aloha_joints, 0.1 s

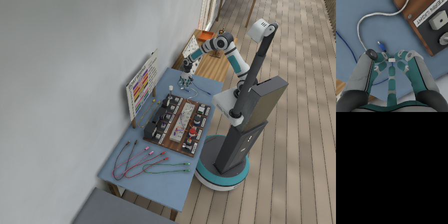R joints -20 41 102 6 39 -17, 551 193 889, -6 5 -100, 84 53 -2, 27, tips 0 -22 147, 21 -6 147, 13 17 147, -13 17 147, -21 -6 147. Torso joints 734. Base. Camera -632 1113 2196, 55 -35 -76, -49 -87 4
[-0.342, 0.716, 1.783, 0.101, 0.681, -0.301, 0.17, 0.000, -0.022, 0.147, 0.021, -0.006, 0.147, 0.013, 0.017, 0.147, -0.013, 0.017, 0.147, -0.021, -0.006, 0.147, 0.734, 0.000, 0.000, 0.000]

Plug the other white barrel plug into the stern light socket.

[-0.321, 0.723, 1.775, 0.144, 0.691, -0.316, 0.17, 0.000, -0.023, 0.146, 0.021, -0.006, 0.147, 0.012, 0.017, 0.147, -0.013, 0.017, 0.147, -0.022, -0.006, 0.147, 0.734, 0.000, 0.000, 0.000]
